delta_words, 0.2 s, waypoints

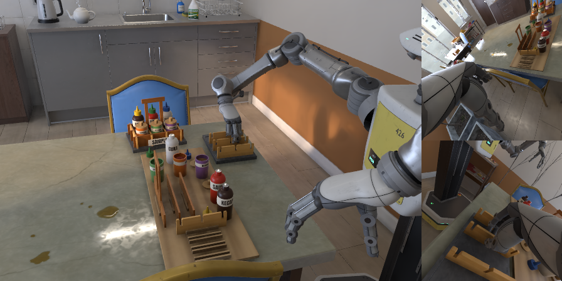R 109 702 1341, 5 99 -12, 26 -13 -96, 15, tips 16 35 134, 26 66 135, 7 66 135, -11 43 69. L 205 412 448, 0 100 0, 94 0 -34, 104, tips 9 10 133, 25 -112 135, 7 -113 135, -11 -113 131. Base. Camera 763, 1 47 88, 100 -1 0

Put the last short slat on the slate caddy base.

R up 25 near 3 close 1t500500500i500500500m500500500r500500501 L right 0 tipaway 0 B500500500
